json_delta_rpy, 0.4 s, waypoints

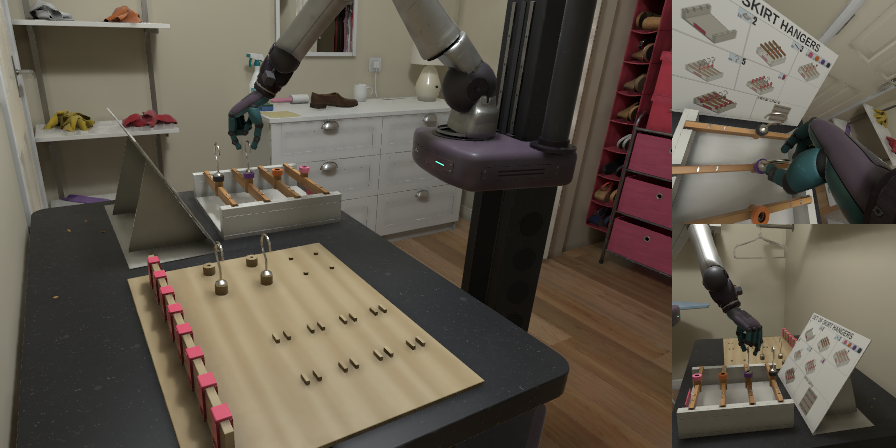R 513 -284 930, -8 2 -100, 95 -30 -8, 13, tips 26 29 124, 14 71 126, 6 44 75, -10 40 66, -22 39 60. Base. Camera 649 987 1223, -27 -89 -37, -96 27 3

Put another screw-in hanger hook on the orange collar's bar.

{"arm": {"position": {"x": 1.8, "y": 20.2, "z": 43.3}, "rotation": {"roll": 0.3, "pitch": -0.6, "yaw": 13.0}, "thumb": {"thumb_x": -10.8, "thumb_y": -1.7, "thumb_z": 0.5}, "index": {"index_x": 1.0, "index_y": -4.0, "index_z": -1.0}, "middle": {"middle_x": -0.1, "middle_y": 0.0, "middle_z": -0.1}, "ring": {"ring_x": 0.0, "ring_y": 0.2, "ring_z": 0.4}, "little": {"little_x": 0.2, "little_y": -0.2, "little_z": -0.3}}, "base": {"forward": 0.1, "left": 0.1, "turn_left": 0.0}}
